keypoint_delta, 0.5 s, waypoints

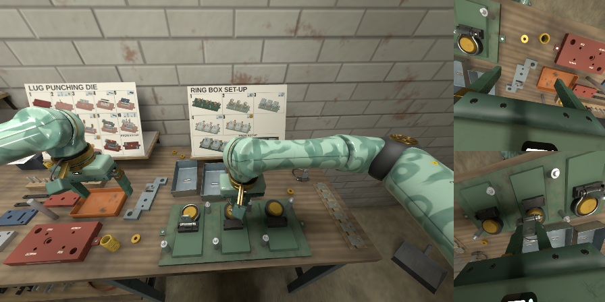R 39 423 253, 0 100 10, -100 1 -5, 26. L -337 372 254, 0 100 -1, -100 0 -7, 110. Base. Camera 572, 0 65 76, 100 0 0

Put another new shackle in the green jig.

R487505487474500499525500501 L500500500 B500500500
